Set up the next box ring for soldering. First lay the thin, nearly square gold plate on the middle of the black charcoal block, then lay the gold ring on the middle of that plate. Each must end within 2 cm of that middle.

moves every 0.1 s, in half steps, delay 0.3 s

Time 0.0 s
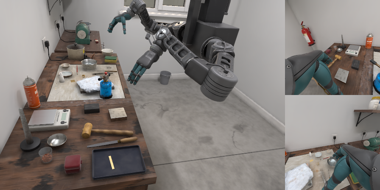C531 R464575578483587454408503540096t515488623i521606624m504606625r487607622e528580661 L501598457468594509544506590096t515512623i521394624m504394625r487393622e573571399

hold
Rm500498500
Ri498500500m500481499r500489501
Ri496500500m500456485r500458494
Ri495500500m502444462r502436467
Rm502457456r503448447
Ri498500500m502481468r502476456
Rm501495486r501496478
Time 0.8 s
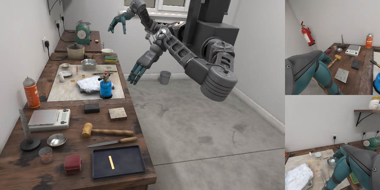C531 R464575578483587454408503540081t515488623i518606624m504563611r488565615e528580661 L501598457468594509544506590096t515512623i521394624m504394625r487393622e573571399

Rm500499493r500499493
Rm500500495r500500495
R500496500 L500496500
R500484500e500484500 L500484500e500484500
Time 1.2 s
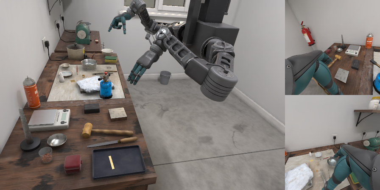C531 R464575578483587454408503540071t515488623i516605624m506543578r490540570e528580661 L501598457468594509544506590096t515512623i521394624m504394625r487393622e573571399

R500468500e500466500 L500468500e500466500
R500454500e496460498 L498454499e500458500
R500456500e495466496 L500456500e497464501
R500454500e497462497 L500454500e497460501
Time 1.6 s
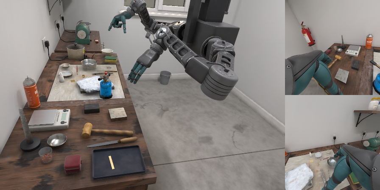C531 R464571578483587454408503539072t515488623i516605624m506544574r490540567e527577661 L501594457468594509544506590096t515512623i521394624m504394625r487393622e573568399

R500456500e500456500 L500456500e500456500
R500460500e502456501 L500460500e500456500
R500460500e502456501 L500458500e500458500
R500456500e502454501 L500456500e500456500
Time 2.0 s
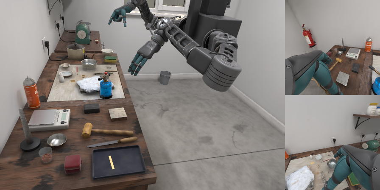C531 R464561578483587454408503540072t515488623i516605624m506544574r490540567e526568660 L501584457468594509544506590096t515512623i521394624m504394625r487393622e573559399

R500458500e502454501 L500458500e500456500
R500468500e506456505 L500468500e503458499
R500484500e506474505 L500484500
hold
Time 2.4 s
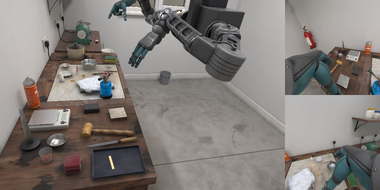C531 R464552578483587454408503540072t515488623i516605624m506544574r490540567e527558660 L501575457468594509544506590096t515512623i521394624m504394625r487393622e573549399

hold
hold
hold
hold
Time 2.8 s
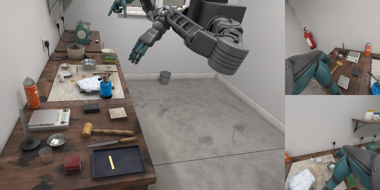C531 R464550578483587454408503539072t515488623i516605624m506544574r490540567e528555661 L501573457468594509544506590096t515512623i521394624m504394625r487393622e573546399

R500500500 B500504504
B500513513
B500524525
B501536537
B502546548
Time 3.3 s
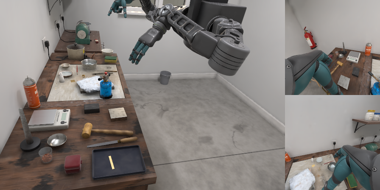C531 R464550574484588454408503538072t515488623i516605624m506544574r490540567e526555658 L503573454467594509542506590096t515512623i521394624m504394625r487393622e576546396

B503554556
B506560561
B510563564
B513564566
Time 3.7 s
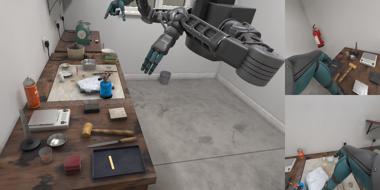C531 R464550537490587453403503525072t515488623i516605624m506544574r490540567e514555628 L519573423466594504530506595096t515512623i521394624m504394625r487393622e599546376

B516562566
B518558562
B518552556
B518544549
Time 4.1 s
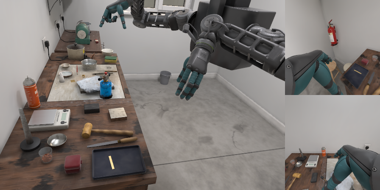C531 R469550482500588452400503506072t515488623i516605624m506544574r490540567e500555581 L545573381466594498511506599096t515512623i521394624m504394625r487393622e633546351

B516534540
B512523528
B507513516
hold
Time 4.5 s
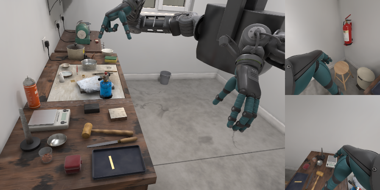C531 R477550437508587452401503490072t515488623i516605624m506544574r490540567e492555543 L568573349467594492494506600096t515512623i521394624m504394625r487393622e658546335

hold
hold
hold
hold
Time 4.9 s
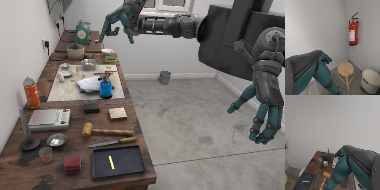C531 R478550433509588452401503488072t515488623i516605624m506544574r490540567e491555536 L571573347467594492493506600096t515512623i521394624m504394625r487393622e663546333

hold
hold
hold
R498500499
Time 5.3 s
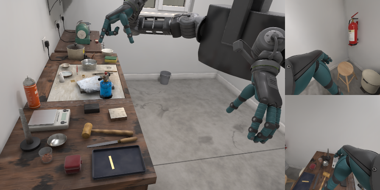C531 R478550433509587452401503488072t515488623i516605624m506544574r490540567e491555537 L571573347467594492493506600096t515512623i521394624m504394625r487393622e662546333

R487498499497504501500
R474496499496508500500e499512493
R459496499491510500500e502522496
R443498501488514501500e503528493
R424500508487520501500e505532494
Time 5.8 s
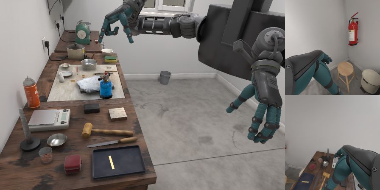C531 R476550433507587451401503490072t515488623i516605624m506544574r490540567e491556536 L571573347467594492493506600096t515512623i521394624m504394625r487393622e662546333

R410506514487526501500e506538492
R398514526487532501500e510544493
R387526541487536499500e513550495
R379540559488540497500e519554497
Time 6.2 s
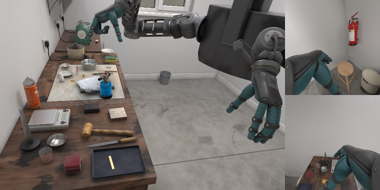C531 R462549433501582443400502502072t515488623i516605624m506544574r490540567e492563535 L571573347467594492493506600096t515512623i521394624m504394625r487393622e662546333

R374558579491544496500e525558503
R378578601495548496500e531560505
R385594619500550496500e535560509
R398608638505550494500e540558514
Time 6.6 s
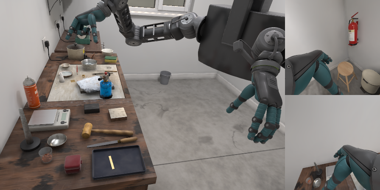C531 R437555443486577438404505528072t515488623i516605624m506544574r490540567e496574534 L571573347467594492493506600096t515512623i521394624m504394625r487393622e662546333

R415618655509550491500e543554517
R434624666513550491500e546548521
R457622669515548491500e547542521
R476616665518542490500e547538521
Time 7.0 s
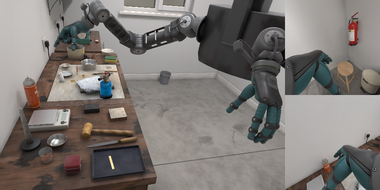C531 R413576471469578446420509560072t515488623i516605624m506544574r490540567e504587537 L571573347467594492493506600096t515512623i521394624m504394625r487393622e662546333

R492604654518538490500e542532519
R504588638517532492500e537524519
R512572615515526491500e532518517
R513554589512520492500e524512511
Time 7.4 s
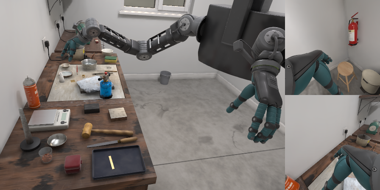C531 R404602507461586466444507583072t515488623i516605624m506544574r490540567e514595542 L571573347467594492493506600096t515512623i521394624m504394625r487393622e662546333

R509534557509514495500
R505514528
R503504508
hold
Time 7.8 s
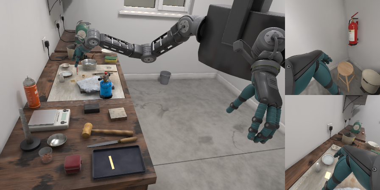C531 R406616530461590482460501592072t515488623i516605624m506544574r490540567e520598544 L571573347467594492493506600096t515512623i521394624m504394625r487393622e662546333

hold
hold
R498506499t500510501i499490501
R500512500t500512501i499489501
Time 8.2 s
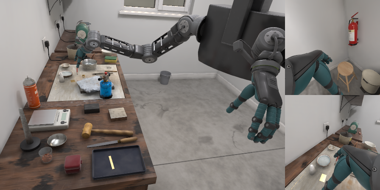C531 R407617532461591483461501592072t515488623i516605624m506544574r490540567e520598545 L571573347467594492493506600096t515512623i521394624m504394625r487393622e662546333

R500520500t500513501i500487501
R500524500t500510497i500487491
R500528500t500511491i500487486
R500530500t501513483i501488483
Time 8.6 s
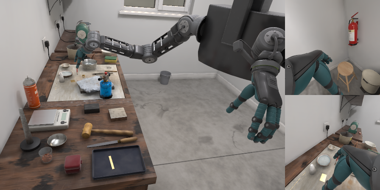C531 R407619532461591483461500592057t515498624i515595625m506544574r490540567e521599544 L571573347467594492493506600096t515512623i521394624m504394625r487393622e662546333

R500536500t500510485i500497492
R500540500500502500500t500504492i501497496
R500540500t499500499i500501500
R501538498t500504500i501495497m500500499r500500498
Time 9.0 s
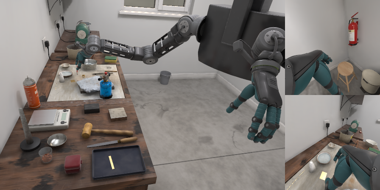C531 R407625532461591483461501592033t516513613i516578610m506544574r490540567e522600543 L571573347467594492493506600096t515512623i521394624m504394625r487393622e662546333

R500536500t500503498i500498499m501500500r500500499
R500532500t501506498i501495499m500500499r500500499e504502502
R500526500t501500499i500500501m500500501r500500501
R500522500i500501500
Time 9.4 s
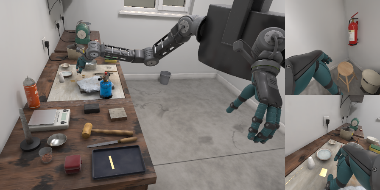C531 R407633532461591483462501592028t516517608i516576607m506544574r490540566e523603542 L571573347467594492493506600096t515512623i521394624m504394625r487393622e662546333

R501520498t500498500
R502516501
hold
hold
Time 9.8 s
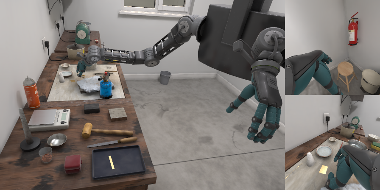C531 R407639532461591483462501592026t517518607i516575608m506544575r490540566e524603541 L571573347467594492493506600096t515512623i521394624m504394625r487393622e662546333

R498498499
hold
R498500499
R490508498
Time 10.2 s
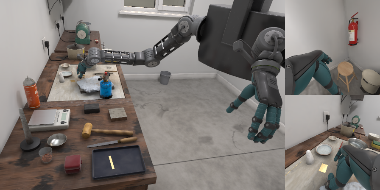C531 R407641533461591483462501592027t516518607i516576607m506544575r490540566e524603541 L571573347467594492493506600096t515512623i521394624m504394625r487393622e662546333

R477514496
R466522493
R462528492
R470532493
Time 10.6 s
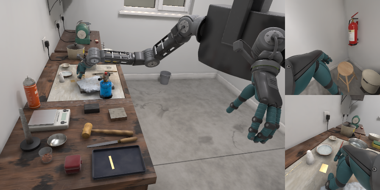C531 R405642532461591483462501592027t516518607i516576607m506544575r490540566e522603540 L571573347467594492493506600096t515512623i521394624m504394625r487393622e662546333

R480532495
R490528498
R496518498
R500510500
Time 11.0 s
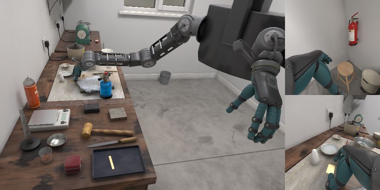C531 R398648531461591483462501592027t516518607i516576607m506544575r490540566e516602534 L571573347467594492493506600096t515512623i521394624m504394625r487393622e662546333

R503510499
Ri500501501
hold
hold
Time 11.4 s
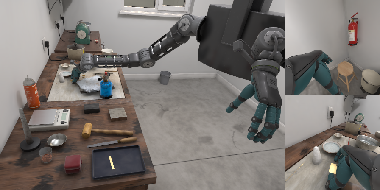C531 R397650531461591483462501592026t517518606i517575607m506544575r490540566e516602533 L571573347467594492493506600096t515512623i521394624m504394625r487393622e662546333

R503508499t499500500i499501502
R503506499t500505500i500496502
Ri500496501
Ri501495501
Ri500495500
Ri500495500
Rt500501500i500495500
Rt500503500i500496500
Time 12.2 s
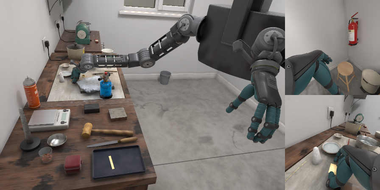C531 R397650531461591484462500593020t517522606i517571607m506544575r490540566e516602533 L571573347467594492493506600096t515512623i521394624m504394625r487393622e662546333

Ri500496500
Ri500498500
Rt500501499m500500498r500500499
Rm500500497r500500497
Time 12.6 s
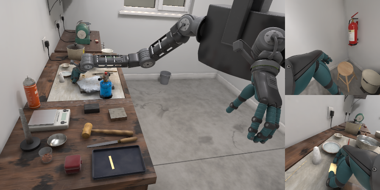C531 R397650531461591484462500592016t517524607i517567608m506544575r490540566e516602533 L571573347467594492493506600096t515512623i521394624m504394625r487393622e662546333

Rt500501499m500500497
Rm500500497r500500497
Rm500500497r500500497
hold
R503504499
R503498499
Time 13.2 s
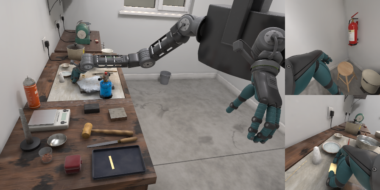C531 R397650531461591484462500592016t517524606i517567607m506544571r490540563e516602533 L571573347467594492493506600096t515512623i521394624m504394625r487393622e662546333

R503490499m500500498r500501499
R502482501
R499476502
R499466502
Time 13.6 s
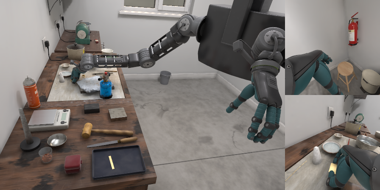C531 R397649531461591484462501592016t517524606i517567608m506544569r490540561e516602533 L571573347467594492493506600096t515512623i521394624m504394625r487393622e662546333

R500452500
R500432496500506500500e491486511
R499416488500514500500e479482502
R499406473500520500500e472482485
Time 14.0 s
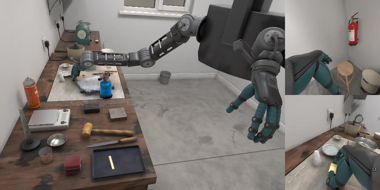C531 R397643531461591484462501593016t517524606i517567608m506544567r490541560e516601535 L571573347467594492493506600096t515512623i521394624m504394625r487393622e662546333

R501408454500522500500e464482468
R502420433501522498500
R501438415501522498500
R501460402500522500500
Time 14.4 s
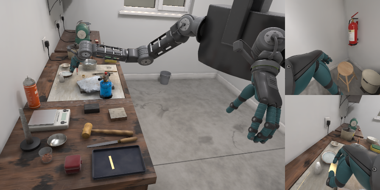C531 R397625527459590488473501596016t517524606i517567608m506544567r490541560e510597532 L571573347467594492493506600096t515512623i521394624m504394625r487393622e662546333

R501476395500522500500
R505490391500522500500
R510496390500522500500
R520498393500522500500
